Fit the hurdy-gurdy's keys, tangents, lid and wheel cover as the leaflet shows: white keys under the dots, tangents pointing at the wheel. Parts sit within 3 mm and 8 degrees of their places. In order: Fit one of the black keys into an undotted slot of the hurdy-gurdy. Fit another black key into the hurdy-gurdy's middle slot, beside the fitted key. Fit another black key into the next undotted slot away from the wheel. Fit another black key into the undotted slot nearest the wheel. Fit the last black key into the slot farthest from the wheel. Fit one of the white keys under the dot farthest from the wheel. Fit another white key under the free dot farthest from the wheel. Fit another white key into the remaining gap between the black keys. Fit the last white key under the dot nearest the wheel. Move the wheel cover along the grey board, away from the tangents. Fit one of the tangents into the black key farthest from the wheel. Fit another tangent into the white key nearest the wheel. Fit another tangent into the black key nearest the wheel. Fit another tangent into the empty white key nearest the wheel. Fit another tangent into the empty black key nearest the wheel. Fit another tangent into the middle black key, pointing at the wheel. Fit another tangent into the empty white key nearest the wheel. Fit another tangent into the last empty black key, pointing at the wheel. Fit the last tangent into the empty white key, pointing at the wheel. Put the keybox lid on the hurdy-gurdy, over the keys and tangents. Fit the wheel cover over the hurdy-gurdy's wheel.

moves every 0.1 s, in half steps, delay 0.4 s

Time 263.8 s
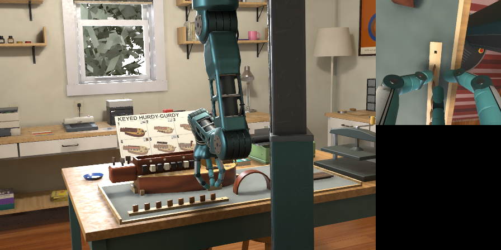C508 R517608619515598491492492401021t500482652i516509652m483510653e532560538

R502520497
hold
hold
hold
R502506497t500502500i498499500m500500501
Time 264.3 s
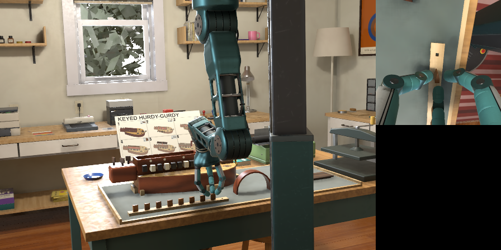C508 R517615619515598491492492401020t500482652i516509652m484509652e532560537

Rt500504500i496498500m502499501
Rt500504500m502499501
Rt500504500i496498500m503498501
Rt500504500i496498500m503498500
Rt500503499i496498498m504498498
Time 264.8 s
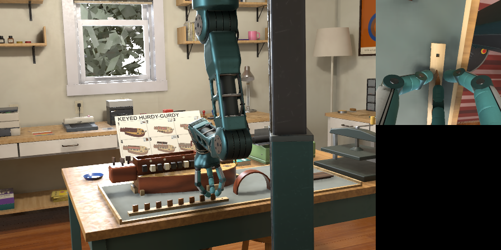C508 R518616619515599491492492401018t500482652i516509652m486508651e532560537

Rt500506497i491495495m508495495
Rt500507497i491495495m509495495
Rt500507497
hold
Ri492495495
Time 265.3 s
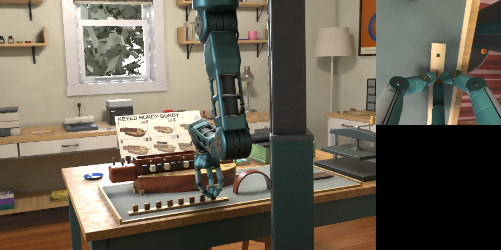C508 R517616619515599491492492401007t500488652i511506652m490506652e532560537

Ri491495495m508495495
Rt500507496
Rm509495495
hold
R503506495i490494495
R506508495t500508496i490494494
R506508495m510494494
Ri490494494
Rt500509495i489493493m511493493
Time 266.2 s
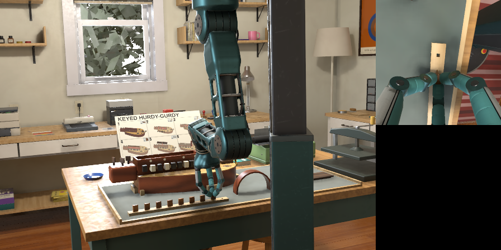C508 R517616619515599491492492401005t500489651i509505651m491505651e532560537

hold
R503504495m511493494
R503494495m510493494
R503482495502500501500
R503470495507500500500
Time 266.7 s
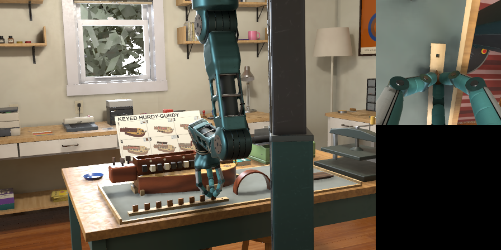C508 R518616619514599491492492401004t500489651i509505651m491505651e532560537

R503460495510500500500
R503438495509500501500
R502418497507502500500
R502412501507502497500
R499416509505502493500
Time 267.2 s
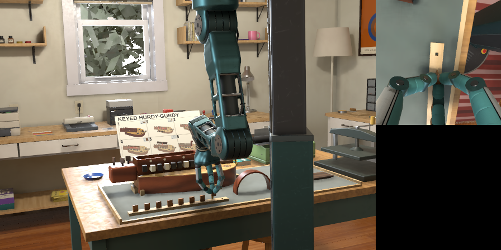C508 R518612619514599493492494401004t500489651i509505651m491505651e533559535

R493428527503504492500
R487444547503504492500
R481466567502504489500
R475484582501504488500
R471496599500506490500
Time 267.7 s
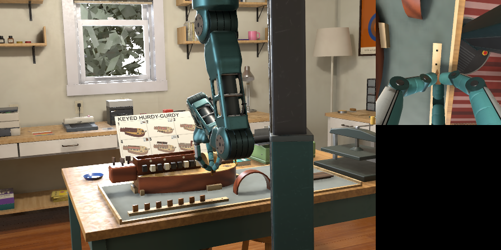C508 R517590620516599500490502400004t500489651i509505651m491505651e533560539

R470500610500504493500
R469502615501502496500
R469502612
R470498610
R473494603i490493494m510493494
